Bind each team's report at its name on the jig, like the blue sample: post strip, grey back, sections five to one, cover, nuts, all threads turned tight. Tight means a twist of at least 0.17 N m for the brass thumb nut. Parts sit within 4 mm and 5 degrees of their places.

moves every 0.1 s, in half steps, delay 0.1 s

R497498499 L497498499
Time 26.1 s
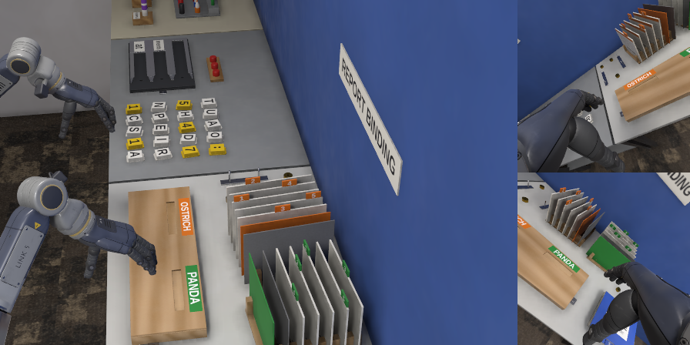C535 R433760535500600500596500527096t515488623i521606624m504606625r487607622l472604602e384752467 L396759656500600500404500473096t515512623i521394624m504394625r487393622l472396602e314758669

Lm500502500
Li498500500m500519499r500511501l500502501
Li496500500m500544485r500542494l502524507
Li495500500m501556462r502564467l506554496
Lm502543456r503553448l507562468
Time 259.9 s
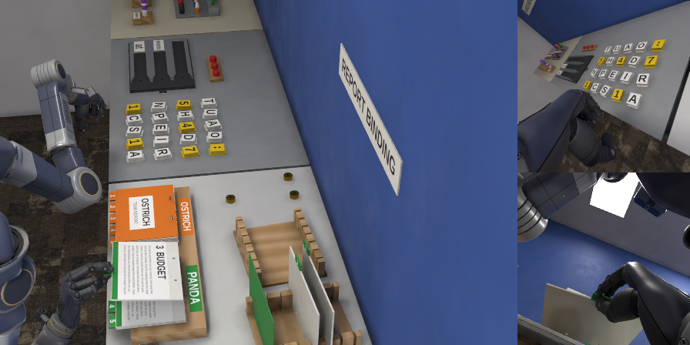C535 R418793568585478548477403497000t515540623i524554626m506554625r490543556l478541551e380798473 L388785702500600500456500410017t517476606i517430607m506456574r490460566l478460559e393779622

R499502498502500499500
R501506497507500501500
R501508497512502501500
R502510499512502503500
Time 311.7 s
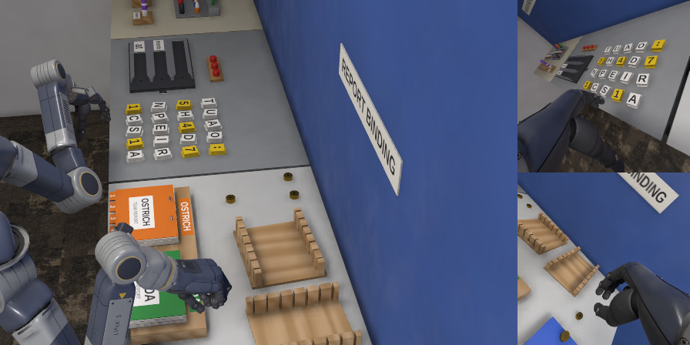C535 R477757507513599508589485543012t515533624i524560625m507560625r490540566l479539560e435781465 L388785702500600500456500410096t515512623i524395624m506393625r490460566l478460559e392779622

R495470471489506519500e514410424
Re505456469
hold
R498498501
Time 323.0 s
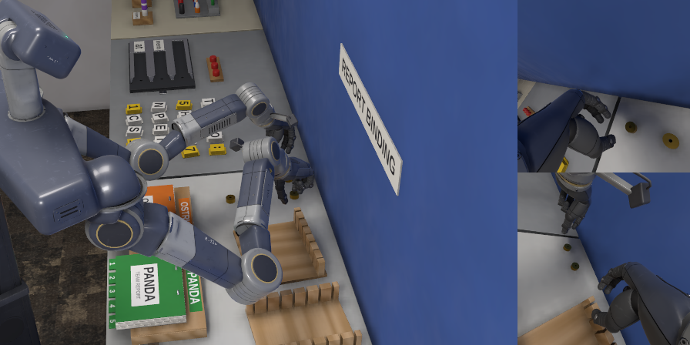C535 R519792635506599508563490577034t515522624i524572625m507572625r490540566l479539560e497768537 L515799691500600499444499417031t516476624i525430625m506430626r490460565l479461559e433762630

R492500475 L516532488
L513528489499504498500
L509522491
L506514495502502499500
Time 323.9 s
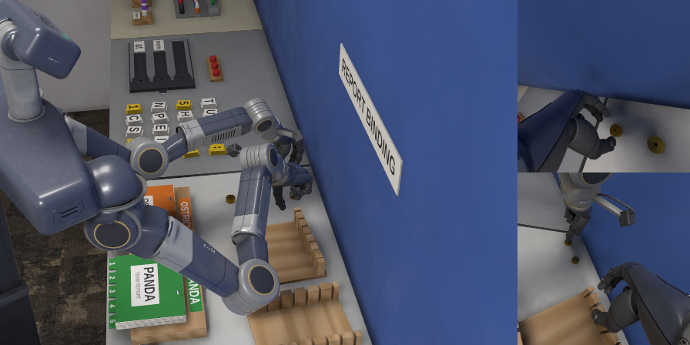C535 R518792631505600508563491577034t515522624i524572625m507572625r490540566l479539560e495770532 L519807688500600500441500419034t515478625i524428625m506428625r490460566l478461559e433762631

hold
L496500497
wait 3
L496510500
L496524500
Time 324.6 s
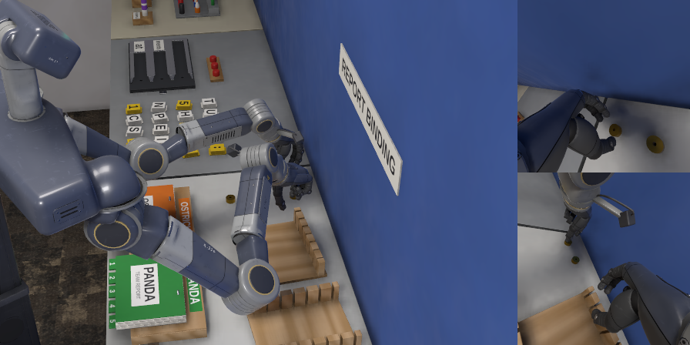C535 R518792631505600508563490577034t515522624i524572625m507572625r490540566l479539560e495770532 L519807688500600500441500419034t515478625i524428625m506428625r490460566l478461559e433762631

L496530500
L496526502499502498500
L496522500
L496516500
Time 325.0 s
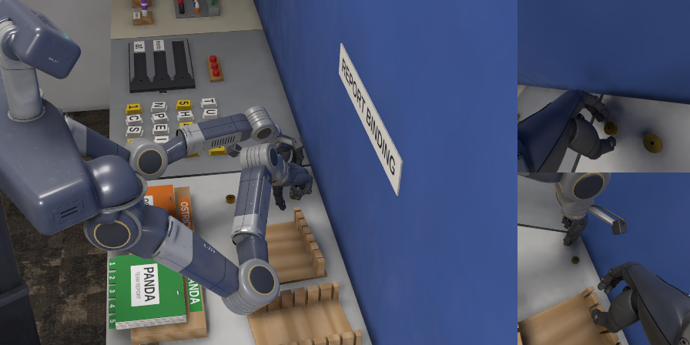C535 R518792631505600508563490577034t515522624i524572625m507572625r490540566l479539560e495770532 L519813688500600500440500420034t515478625i524428625m506428625r490460566l478461559e432763632

hold
L497500499
L497498499
hold
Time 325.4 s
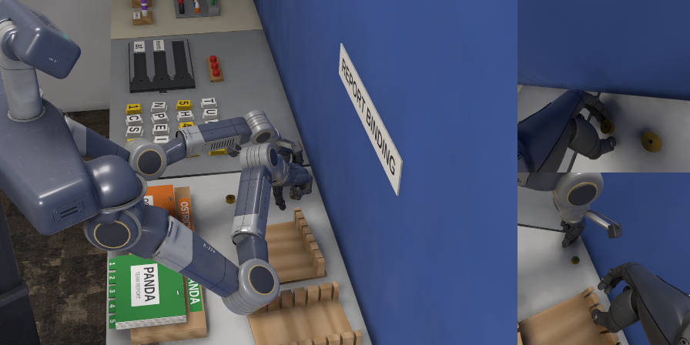C535 R518792631505600508563490577034t515522624i524572625m507572625r490540566l479539560e495770532 L519816688500600500440500420034t515478624i524428625m506428625r490460566l478461559e432764632

Lt500495500i500504500m500504500
Lt500494500i500505500m500505500
Lt500494500i500505500
Lt500495500i500505500m500505500
Lt500495500i500505500m500505500
Lt500495500i500505500m500505500
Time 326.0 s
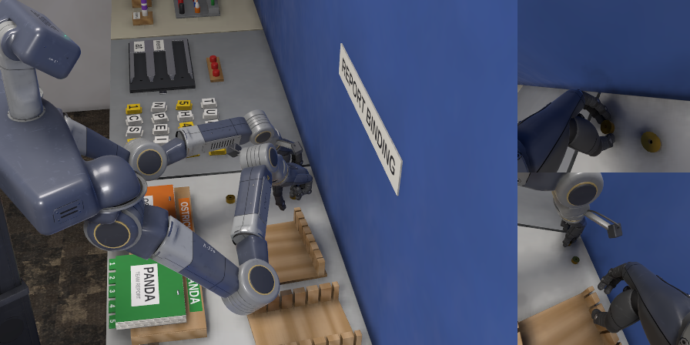C535 R518792631505600508563490577034t515522624i524572625m507572625r490540566l479539560e495770532 L519816688500600500440500420023t515472625i524434625m506434625r490460566l478461559e432763632

Lt500500499i500506500m501500500
Lt501492498i499504499m500503499r500500499
Lt502479493i498509497m500509496r500500497l501499498
Lt504468487i497513494m499514493
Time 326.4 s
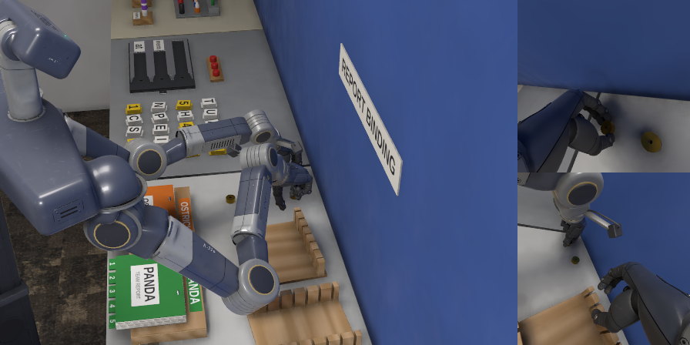C535 R518792631505600508563490577034t515522624i524572625m507572625r490540566l479539560e495770532 L519815688500600500440500420019t515471625i524438626m507436625r490460566l478461559e432763632

Lt503474491i498511496m499511495r500500497l501499497
Lt503475490i498513495m499512495r500500497
Lt503475490l500500498
Lt503474490i498514495r500500497l500500498
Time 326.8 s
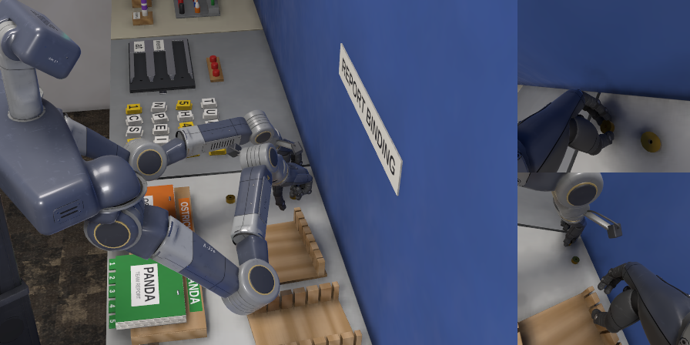C535 R518792631505600508563491577034t515522624i524572625m507572625r490540566l479539560e495770532 L519816688500600500440500420016t515468624i524438625m506437625r490460563l479460556e432764632

Lt503473490m500513495r500500497l500500498
Lt503473489i497515495l500500498
L497494499t503472489m500514494r500499497l500499498
L497490499t503471488l500499498
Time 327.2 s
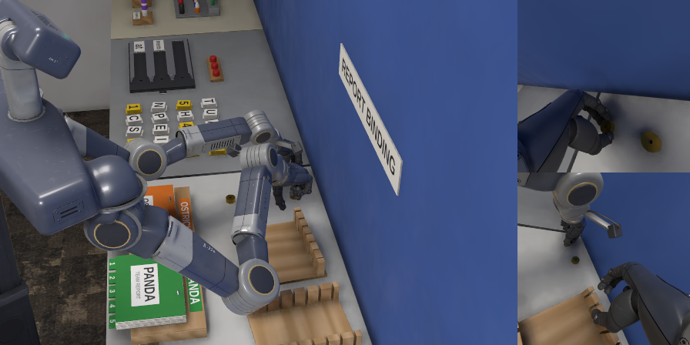C535 R518792631505600508563490577034t515522624i524572625m507572625r490540566l479539560e495770532 L519816688500600500440500420016t515468624i524438625m506437625r491460559l479460554e432764632

L496484500i497516494l500499498
L496476500t503470487m499515493r499499499
L496464500r499499499l500499499
L497454499
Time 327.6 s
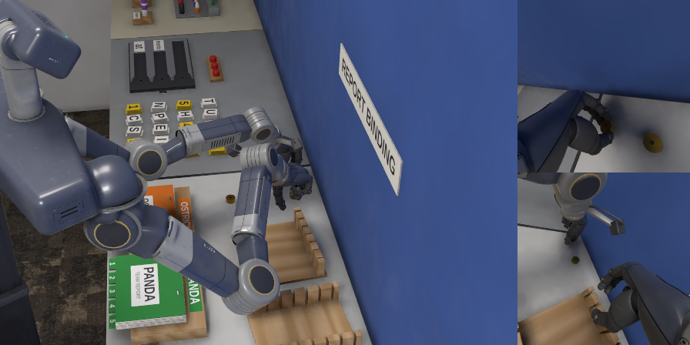C535 R518792631505600508563491577034t515522624i524572625m507572625r490540566l479539560e495770532 L519813688500600500440500420016t515468624i524438625m506437625r490459557l478459552e432763632

L496448497t503469486i497517493r500499499
R499500503 L493446499500498500500t503468486i497518493m500516493
R502508517499500498500 L476446510501490502500m500516492r500499499
R505516538496500495500e510484535 L452448521500484504500t504467485
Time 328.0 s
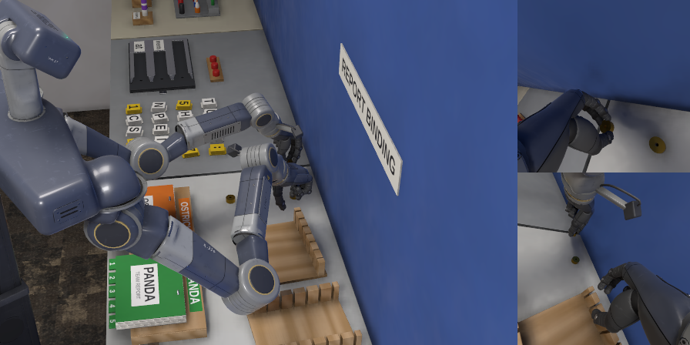C535 R518792631505600508563491577034t515522624i524572625m507572625r490540566l479539560e495770532 L519802688501600500441500419015t514468624i523438625m505437625r490458556l478458551e433762631

R505520564493500495500e513474563 L425458532499482503500
R506520586494500496500e508470585 L404466540499482503500
R506516599495500498500e502466599 L392474544499484503500
R506514604495498503500e493462604 L390478543501486502500e477534498
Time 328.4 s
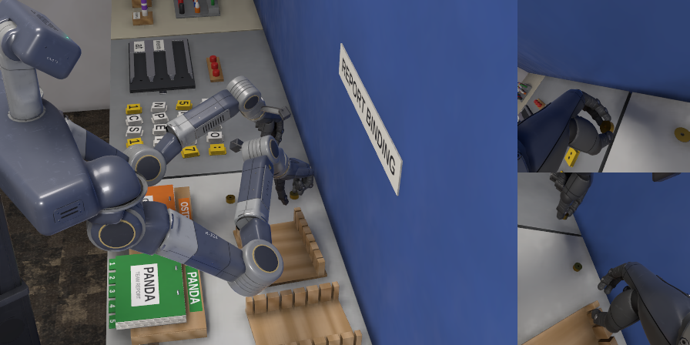C535 R520797644508600504563492577034t515522624i524572625m507572625r490540566l479539560e497766544 L505793694499600500451499413015t514468624i523438625m505437625r490457556l478458551e431767629

R508522598496496506500e482464600 L389484541501488502500e475532499
R509530587499494507500 L390486538499490503500
R507536559499494507500 L389488536499492503500
R503536530501496506500 L388488535501492502500
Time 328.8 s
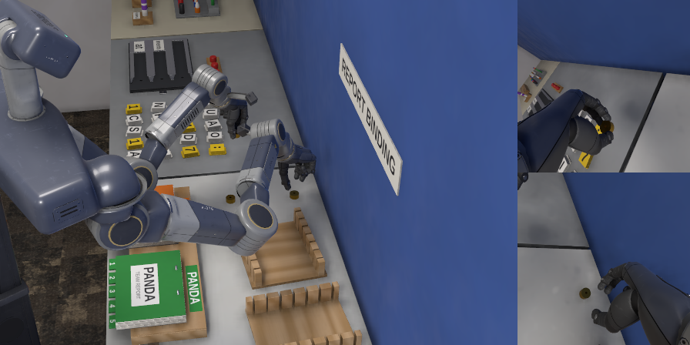C535 R522802665503600500561498579034t515522624i524572625m507572625r490540566l479539560e494758566 L481789703498600500460499408015t514468624i523438625m505437625r490457556l478458551e425775629

R502522508 L389488532501490502500
L389488532500490500500
R499498498 L390490529500492500500
R499498498500500500500 L388492530500494500500
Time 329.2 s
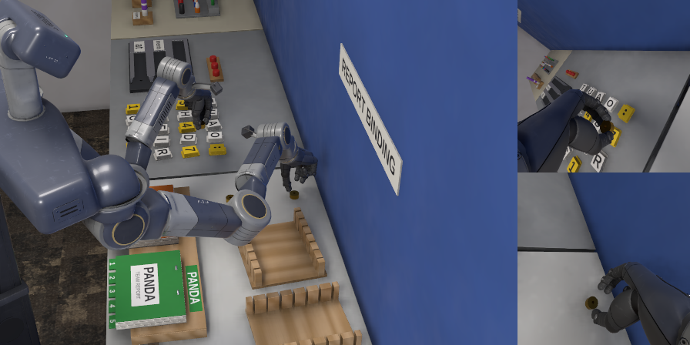C535 R523807669500600500559500580034t515522624i524572625m507572625r490540566l479539560e491758570 L457787711498600500466499406015t514468624i523438625m505437625r490457556l478458551e419780632

L388494530500494500500
L388494530500492500500e485504523
L388494530500492500500
L390494529500494500500
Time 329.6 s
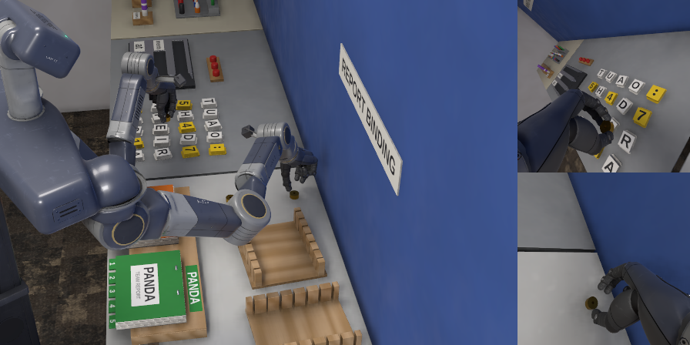C535 R523807669500600500559500580034t515522624i524572625m507572625r490540566l479539560e491758570 L432785718498600500471499404015t514468624i523438625m505437625r490457556l478458551e414783636

L389496527500494500500
L387496528500494500500t503467486
L388496530500494500500
L390496529
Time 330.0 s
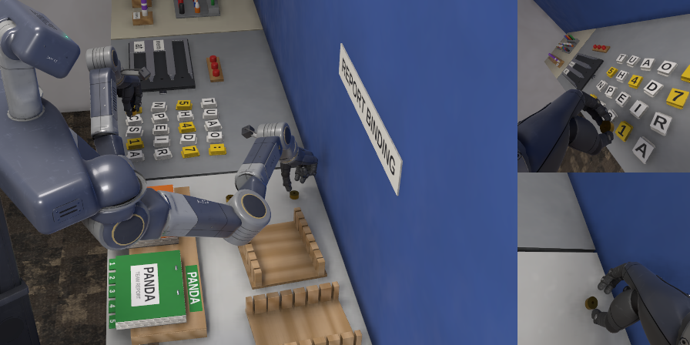C535 R523807669500600500559500580034t515522624i524572625m507572625r490540566l479539560e491758570 L408785725499600500476499403015t514468624i523438625m505437625r490457556l478458551e409783644

L394498529500496500500
L400500528500494500500
L419498522502496499500
L443498515e487486528
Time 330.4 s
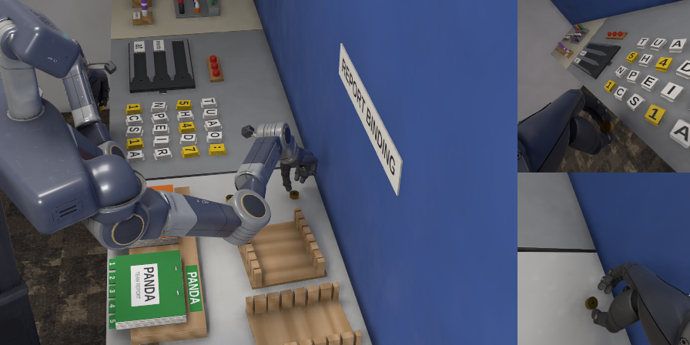C535 R523807669500600500559500580034t515522624i524572625m507572625r490540566l479539560e491758570 L385785732499600499479499402015t514468624i523438625m505437625r490457556l478458551e403781655

L471498505
L493496499
hold
L501498497
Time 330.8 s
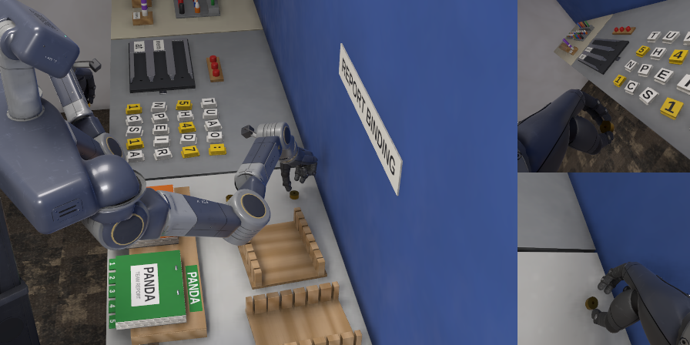C535 R523807669500600500559500580034t515522624i524572625m507572625r490540566l479539560e491758570 L377785734500600500480500402015t514468624i523438625m505437625r490457556l478458551e401779658

hold
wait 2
L502498495
L504498494499500498500
L503498496
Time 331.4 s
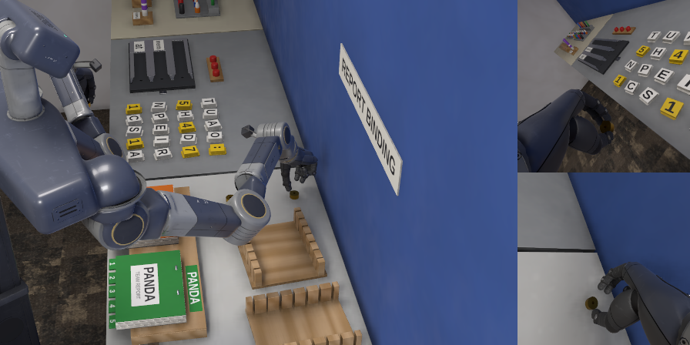C535 R523807669500600500559500580034t515522624i524572625m507572625r490540566l479539560e491758570 L377785734500600500480500402015t514468624i523438625m505437625r490457556l478458551e401779658

hold
hold
R498512496
R498526496
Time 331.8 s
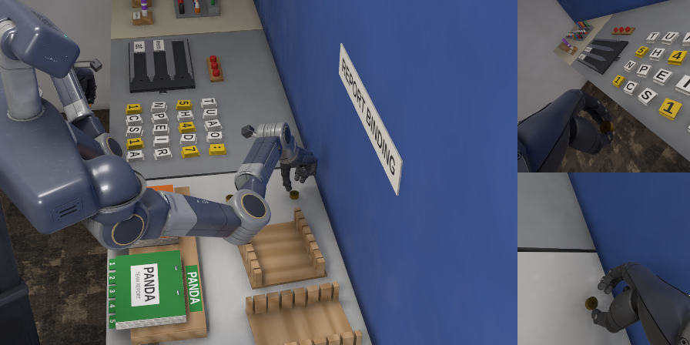C535 R523807669500600500559500580034t515522624i524572625m507572625r490540566l479539560e491758570 L378785734500600499480499402015t514468624i523438625m505437625r490457556l478458551e401779658

R498532496
R498528496
R500522496
R499514498
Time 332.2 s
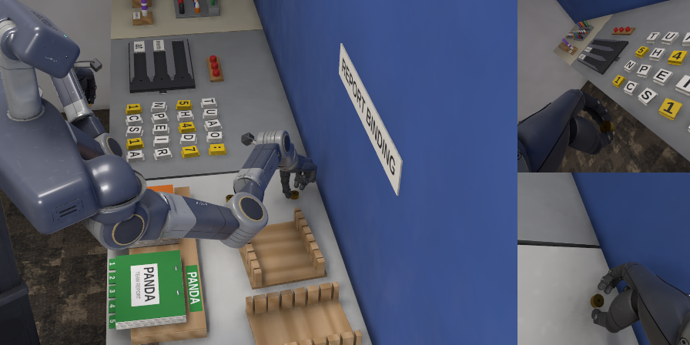C535 R523814669500600500559500580034t515522624i524572625m507572625r490540566l479539560e490760571 L378785734500600499480499402015t514468624i523438625m505437625r490457556l478458551e401779658

R499508498
R498502496
hold
hold
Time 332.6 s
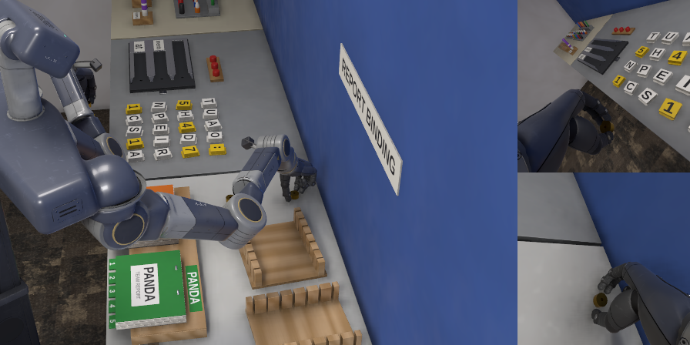C535 R523816669500600500559500580034t515522624i524572625m507572625r490540566l479539560e489761571 L378785734500600499480499402015t514468624i523438625m505437625r490457556l478458551e401779658

hold
hold
R500500496
R502500495
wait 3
Rt500505500i500495500m500496500
hold
Ri500495500m500496500
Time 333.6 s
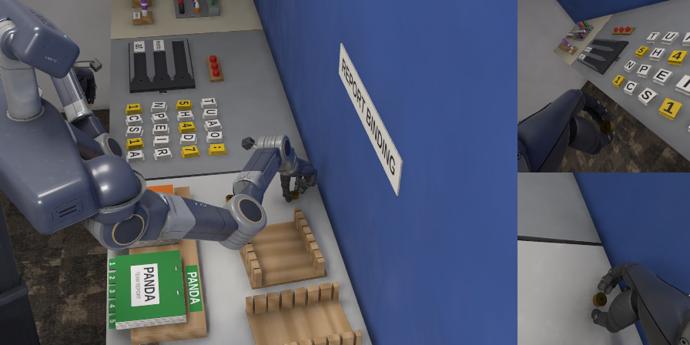C535 R523816669500600500559500580033t515523624i524571626m507571625r490540566l479539560e489761571 L378785734500600499480499402015t514468624i523438625m505437625r490457556l478458551e401779658

Rt500503500i500494500m500496500
Rt500503500i500494500m500496500
Rt500503500i500494499m500496500
R498500496t500503500i500493499m500496500
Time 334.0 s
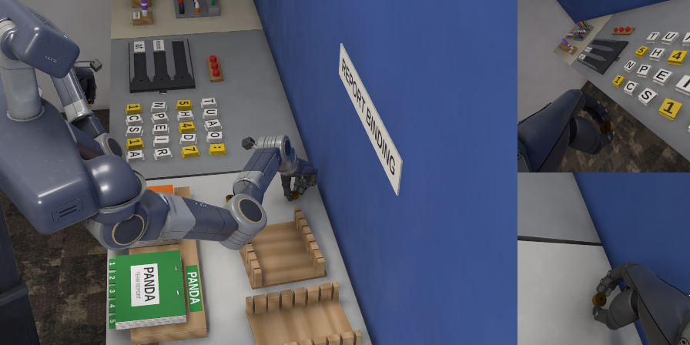C535 R523816669500600500559500580022t515528624i524565626m507566625r490540566l479539560e489761570 L378785734500600499480499402015t514468624i523438625m505437625r490457556l478458551e401779658

Rt500499500i499499499m500496500 Lt503467485i498519492m500516493
Rm500495500
Rt501507498i499496499m499498499
Rt502521494i499489497m499493496r500500498l500500498
